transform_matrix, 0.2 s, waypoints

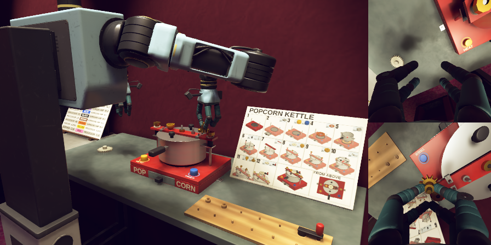R 435 -205 1047, -1 0 -100, 54 84 -1, 11, tips 19 -14 130, 19 13 130, -19 5 127, -19 -7 127. L 406 216 1052, 0 1 -100, -50 -86 -1, 41, tips 18 28 131, 19 -29 131, -19 -28 131, -19 28 131. Base. Camera -400 -687 1301, 79 56 -25, 57 -82 -1
right matrix: -0.842 0.540 -0.012 0.435 0.540 0.842 -0.003 -0.205 0.009 -0.009 -1.000 1.047; gripper: 0.011; thumb: 0.019 -0.014 0.130; index: 0.019 0.013 0.130; middle: -0.019 0.005 0.127; ring: -0.019 -0.007 0.127
left matrix: 0.865 -0.503 -0.001 0.406 -0.503 -0.865 0.009 0.216 -0.005 -0.007 -1.000 1.052; gripper: 0.041; thumb: 0.018 0.028 0.131; index: 0.019 -0.029 0.131; middle: -0.019 -0.028 0.131; ring: -0.019 0.028 0.131
base: 0.000 0.000 0.000

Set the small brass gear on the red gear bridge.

right matrix: -0.833 0.553 -0.005 0.467 0.553 0.833 -0.008 -0.151 0.000 -0.010 -1.000 1.062; gripper: 0.000; thumb: 0.019 -0.003 0.126; index: 0.019 -0.003 0.122; middle: -0.019 -0.004 0.122; ring: -0.019 0.002 0.123
left matrix: 0.865 -0.502 -0.001 0.407 -0.502 -0.865 0.008 0.216 -0.005 -0.006 -1.000 1.052; gripper: 0.040; middle: -0.019 -0.027 0.131
